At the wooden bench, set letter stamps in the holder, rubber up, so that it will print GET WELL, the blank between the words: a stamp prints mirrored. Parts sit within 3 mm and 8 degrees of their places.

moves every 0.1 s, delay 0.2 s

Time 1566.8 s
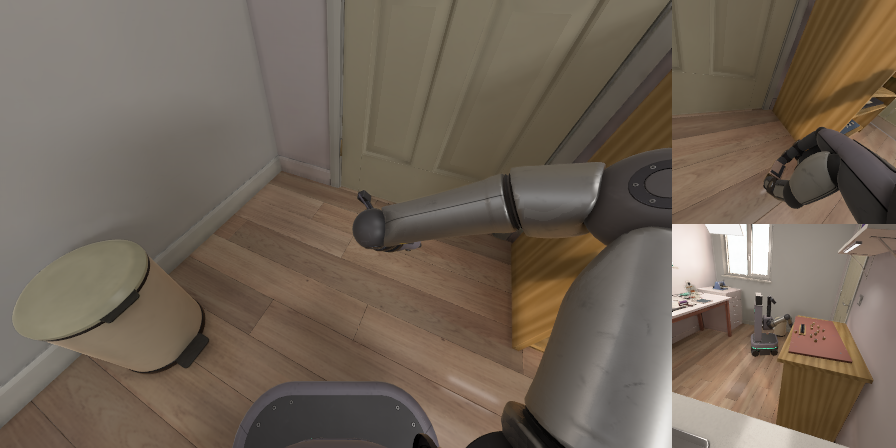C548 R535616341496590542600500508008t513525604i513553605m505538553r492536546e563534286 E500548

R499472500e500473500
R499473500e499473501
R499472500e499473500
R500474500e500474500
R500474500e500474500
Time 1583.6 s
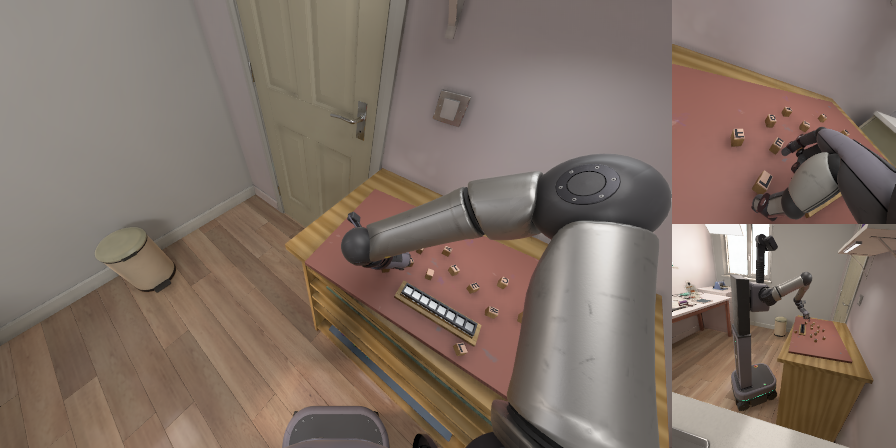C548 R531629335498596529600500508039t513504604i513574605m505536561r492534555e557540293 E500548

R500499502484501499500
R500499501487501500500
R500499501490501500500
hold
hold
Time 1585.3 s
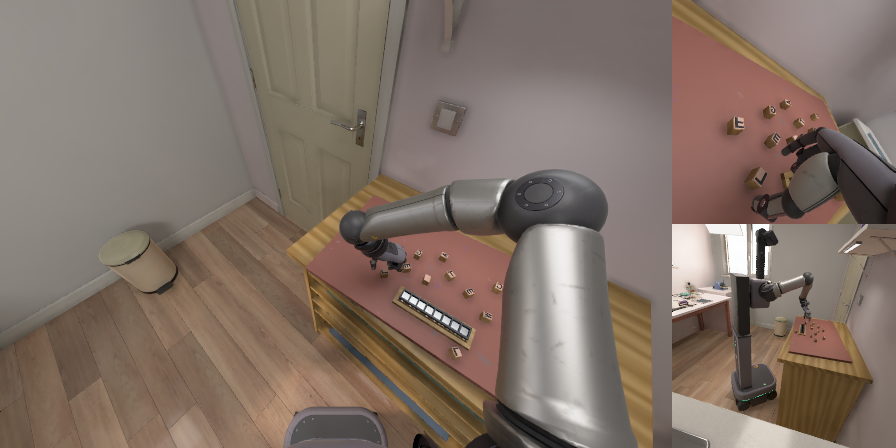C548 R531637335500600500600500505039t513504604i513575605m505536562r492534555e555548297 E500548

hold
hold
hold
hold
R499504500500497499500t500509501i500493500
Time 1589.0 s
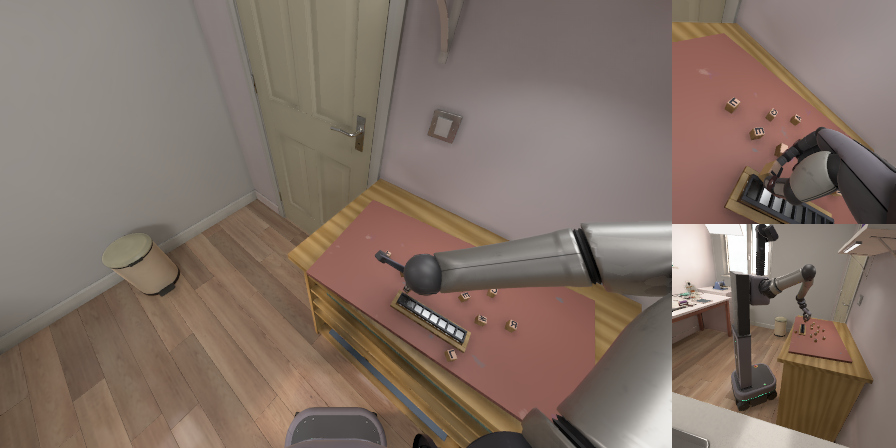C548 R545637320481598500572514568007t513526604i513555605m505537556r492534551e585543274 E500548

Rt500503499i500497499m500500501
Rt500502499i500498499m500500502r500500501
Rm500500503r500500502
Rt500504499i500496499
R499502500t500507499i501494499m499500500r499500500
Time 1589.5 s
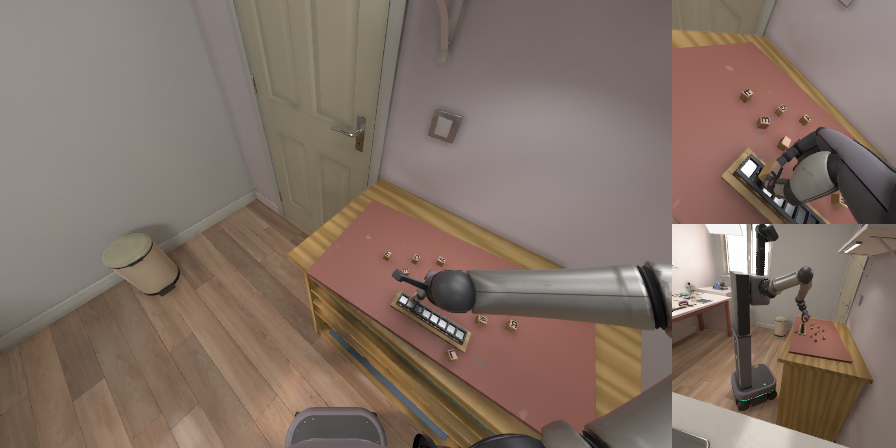C548 R547638315476597497559517579008t513525604i513555605m506537556r492535550e593545264 E500548

R499506499i501493499m500500498r500500498
R499510499
R499511499m500500498r500501498
R499509499t501504499i501495499
R499507499t501503499i501497499
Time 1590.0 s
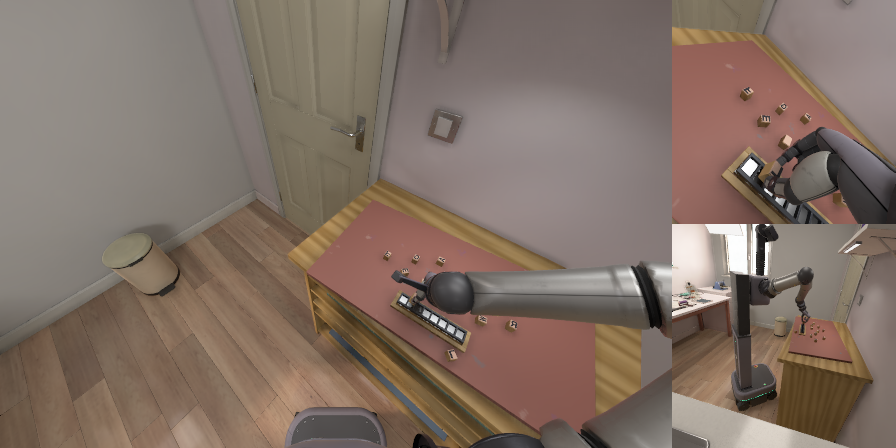C548 R547640315476597497559517579007t512526604i513554605m505537556r492535550e593546265 E500548

R500504500500500499500i500498499m500500501r500499501
R501503501499500498500t500502499m500500502r500499502
R500502503496499495500i500498500m500500503r500499503
R497502504491498491500t500503499i500496499
R495502504489498490500t501506499i501493499m500500501r500500501
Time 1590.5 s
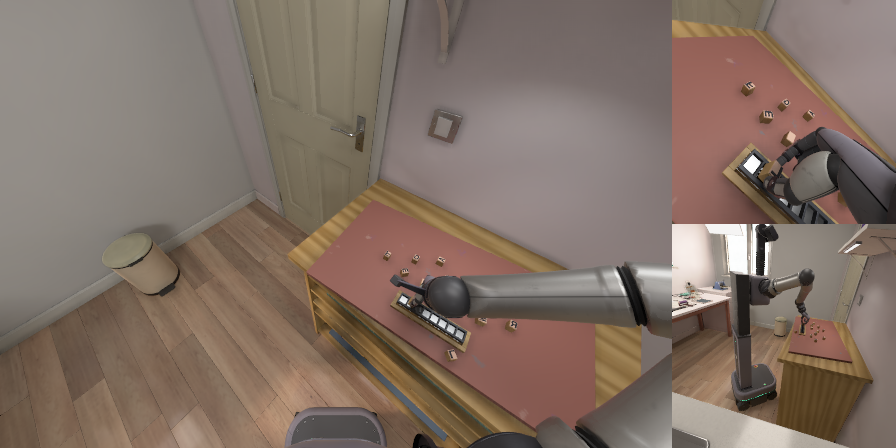C548 R547643315477597496559517579008t513526604i513555605m505537556r491535550e592548267 E500548

R495502503490498493500i501493498m500500498r500500498
R496502501493499497500t501507498
Rt500506499i500495499
Rt500504499i500497499
R499499500
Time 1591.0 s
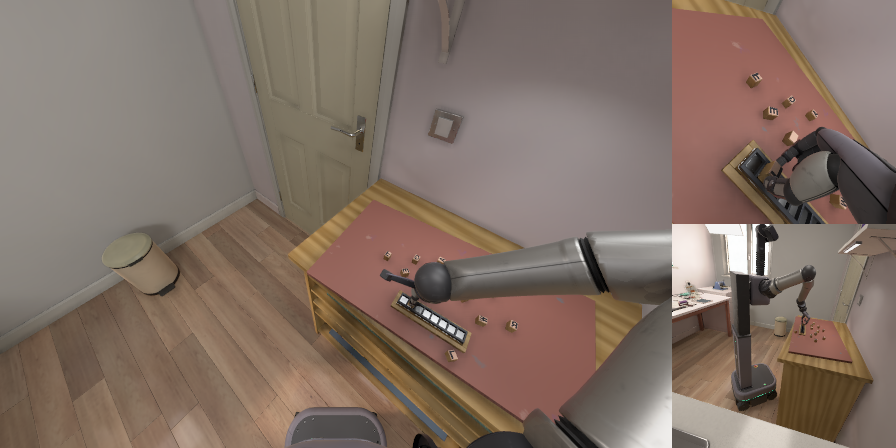C548 R547644316487598484559521578007t513525604i513554605m505537557r491535550e584543275 E500548

Rt500503499m500500501r500500501
Rt500502500i500498500m500500502
R499500500t500505499i501495499r500500502
R499502499500499498500t501512496i502488496r500500501
R499503499500498497500t502520493i503481493m500501499r500501499
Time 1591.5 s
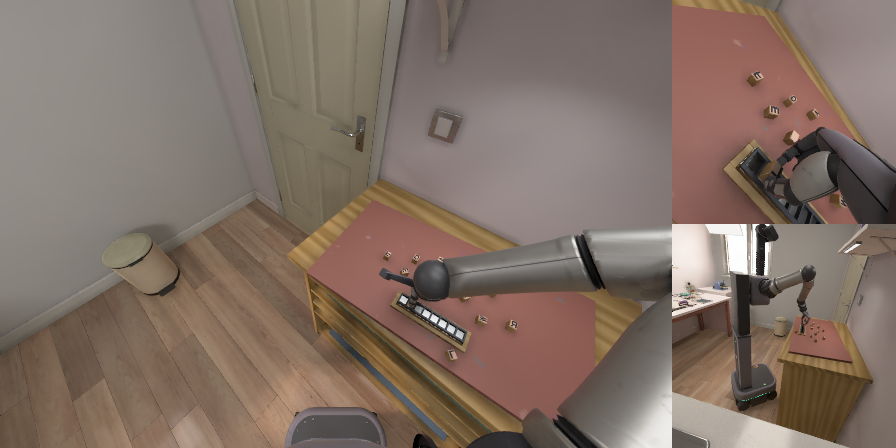C548 R546644316487598483559522578008t513525604i513555605m505536557r491534550e583543276 E500548

R498503499t502519493m500500498r500500498
R499502500501499498500t502520493i503481493m500500497r500500498
Rt502521492i503480492r500501498
Rm500500498r500501498
Rt502520492i503482493m500501498
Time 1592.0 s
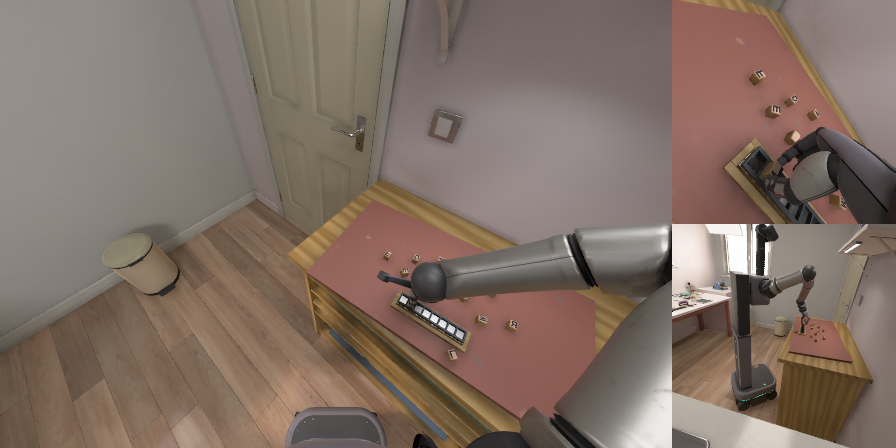C548 R546645316490598483558520579006t513526604i513553605m505537556r491535550e582543278 E500548

hold
Rt502518493i503483494r500501499
hold
R499501500
R499502500t502519493
R499503500
R499504500
R499504499502500498500
R498504498505500496500
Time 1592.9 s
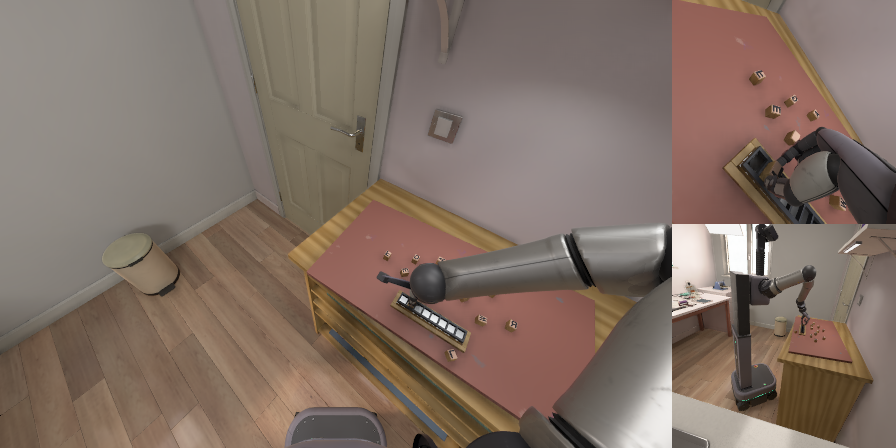C548 R546645316490598483558519579006t513526604i513553605m505538553r491537547e582543278 E500548

R498504497509501493500
R497504496511501492500
R497504496510501492500
R497503497508501494500
R498503498505500496500
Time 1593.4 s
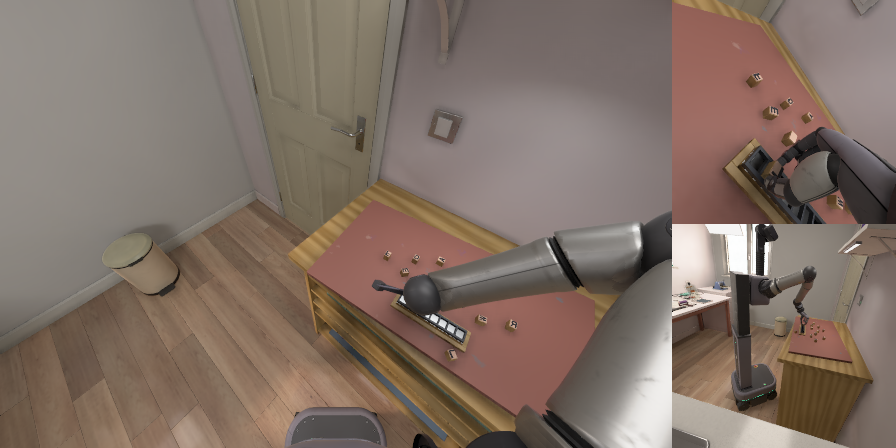C548 R546646316498600493560506580007t513526604i513553605m505538553r491537547e580544281 E500548

hold
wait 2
Rt502518494i503484494
Rt501509498i501492498
Rt500499500i500501500
R499502500t500498500i500501500
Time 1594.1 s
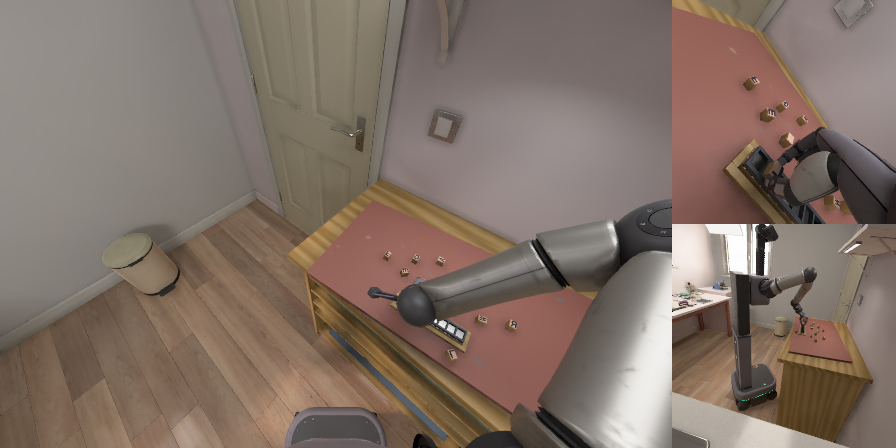C548 R546646315503600500560499580007t512526604i513553605m505538553r491537547e578545284 E500548

R500501500t500497500i500502500
Rt500497500i500503500
Ri500502500
Rt500498500m500500501r500499501
Rt500498500i500501500m500499505r500499504
Rm500499506
Rm500499506r500499505
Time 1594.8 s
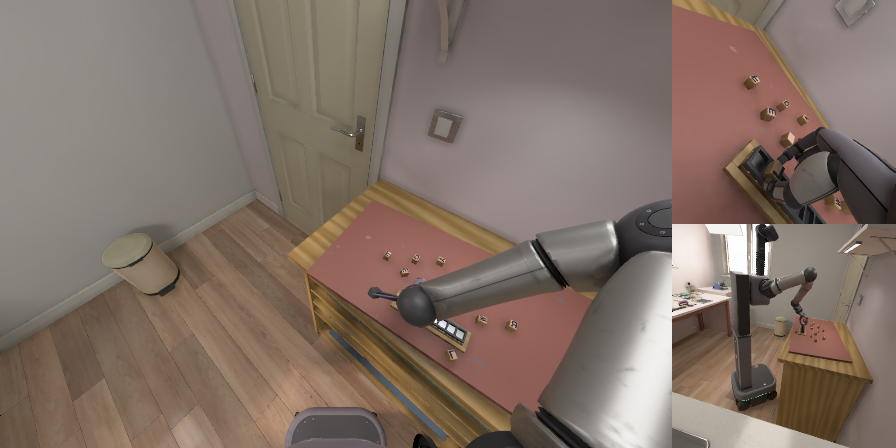C548 R546646315503600499560499580013t512522604i513557605m505538553r491536547e577545284 E500548

Ri500501500m500500504r500499504
Rm500500502r500499504
Rm500500502r500499503
hold
hold
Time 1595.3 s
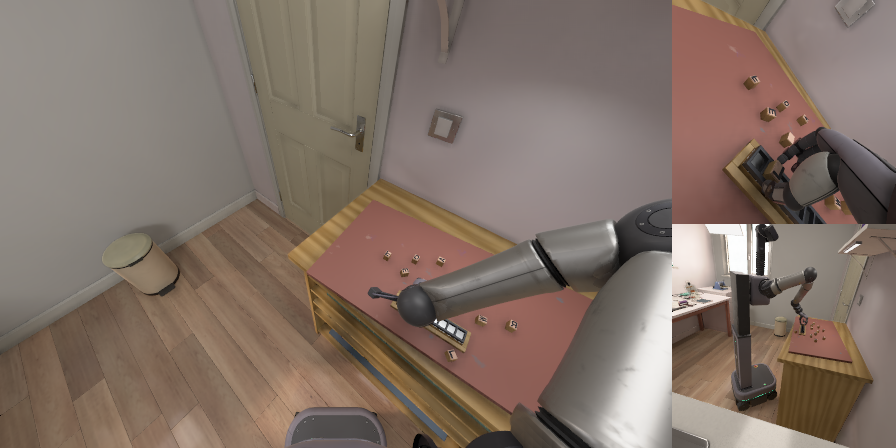C548 R546646315503600499560499580014t512521604i513559605m506536560r491535554e577545284 E500548

Rt501491500i500508500
Rt501483500i500516500
hold
R499499499t500490500i500509500
R499495499
R499491499500501500500
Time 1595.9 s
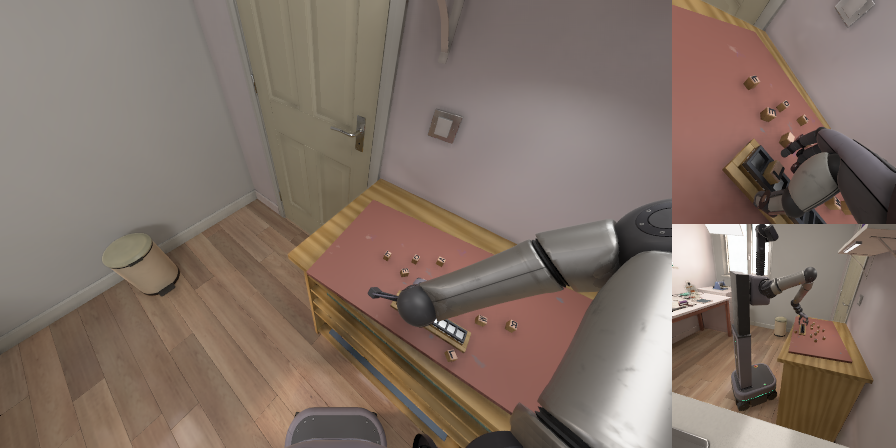C548 R546646315503600499560499580036t513506604i513573605m506536562r491534556e577545284 E500548

R499486499500502500500
R500483498500505500500e505492492
R502482495500512500500
R504484491500521500500
R506489486500530500500
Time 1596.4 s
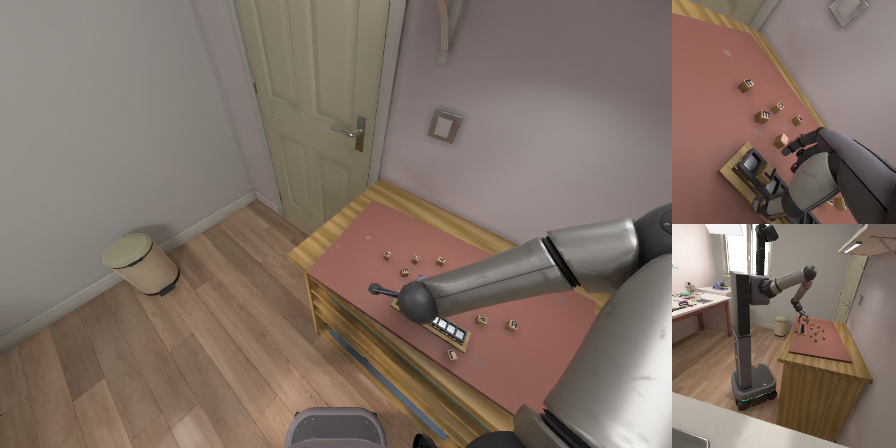C548 R546642314502600499563499578039t513504604i513575605m506536562r491534556e578543282 E500548

R508494483500538500500
R511498480500545500500
R512499478501550500500
R513499476501554500500
R513499474501557500500
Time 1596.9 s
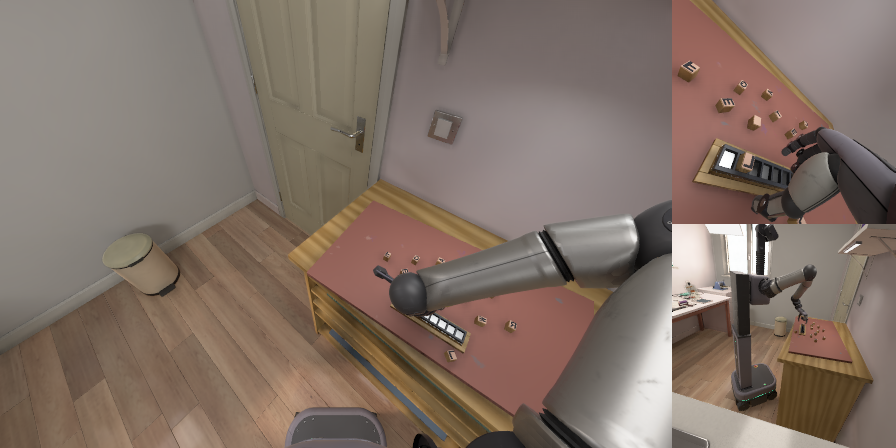C548 R550639308501600499593500538039t513504604i513575605m506536562r491534556e578543282 E500548

R514499474500558500500
R514499473500559500500e520514488
R514499474500559499500
R513500474500557499500
R513501476500554499500
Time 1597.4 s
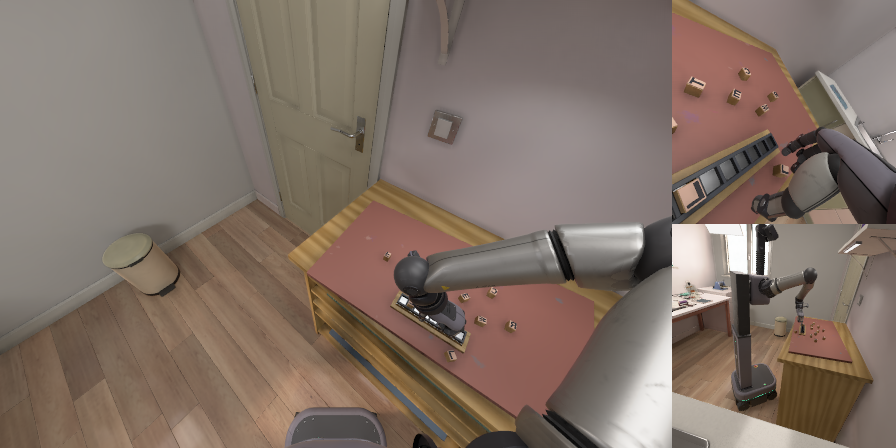C548 R556639298500600500590500456039t513504604i513575605m506536562r491534556e582547281 E500548

R511504478500550500500
R510506480500545500500
R508508482500539500500
R507507486500530499500
R504506490500522499500
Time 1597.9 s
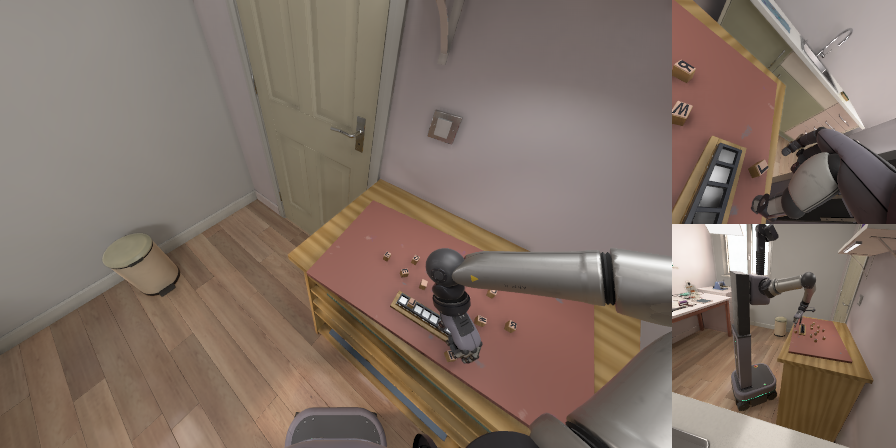C548 R561640288500600500536500407039t513504604i513575605m506536562r491534556e592553271 E500548

R502504495
R500502498500506500500
hold
hold
hold
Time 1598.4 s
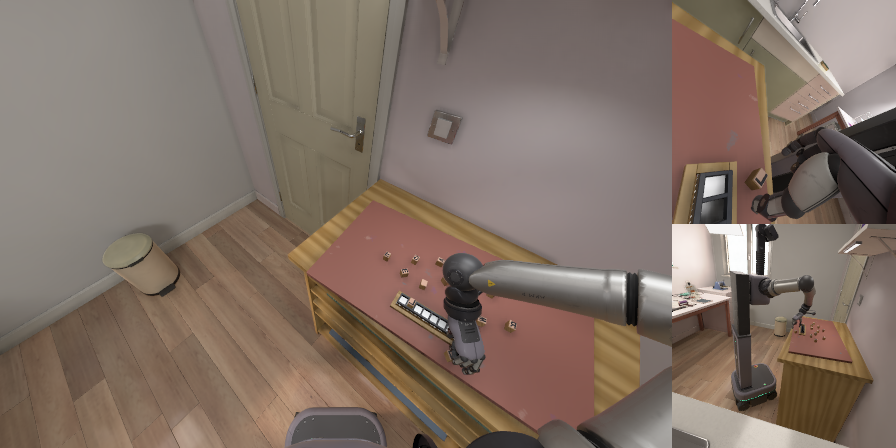C548 R563642285500600500512500401039t513504604i513575605m506536562r491534556e597557264 E500548

R499506500t500510500i500491500
R499512500t500513500i500487500
R499516500t500513500i500488500
R499517500t500510500i500488500
R500514500t500508500i500495500
R500511500t500507500i500495500
